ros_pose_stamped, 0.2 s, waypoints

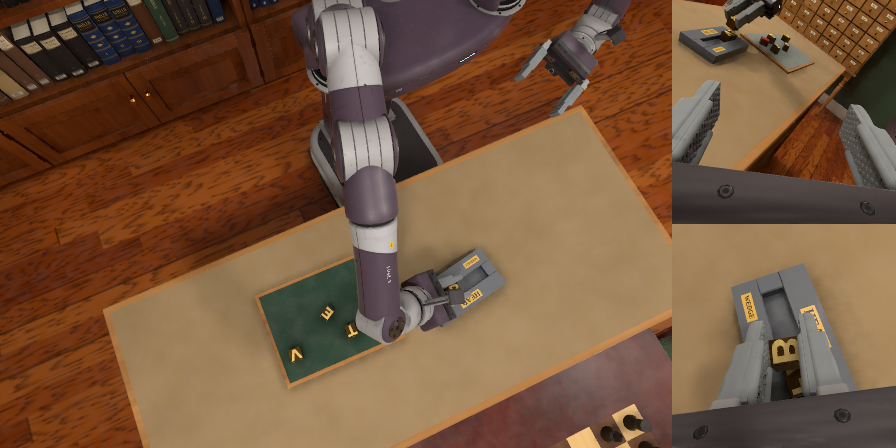R 551 -195 80, 8 79 -61, 100 -10 1, 25. L 300 143 152, 36 -93 -8, -87 -37 33, 94. Base. Camera 546 -451 959, -24 12 -96, 48 88 -1
right_pose: {position: {x: 0.5508, y: -0.1947, z: 0.0801}, orientation: {x: -0.663, y: -0.606, z: -0.330, w: 0.292}}
right_gripper: {position: 0.0246}
left_pose: {position: {x: 0.2995, y: 0.1434, z: 0.1523}, orientation: {x: 0.667, y: -0.310, z: 0.487, w: 0.471}}
left_gripper: {position: 0.0940}
base: {forward: 0.0000, left: 0.0000, turn_left: 0.000}

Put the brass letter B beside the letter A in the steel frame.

right_pose: {position: {x: 0.5493, y: -0.1809, z: 0.0745}, orientation: {x: -0.624, y: -0.646, z: -0.310, w: 0.312}}
right_gripper: {position: 0.0000}
left_pose: {position: {x: 0.2996, y: 0.1433, z: 0.1523}, orientation: {x: 0.667, y: -0.310, z: 0.487, w: 0.471}}
base: {forward: 0.0001, left: 0.0000, turn_left: 0.000}
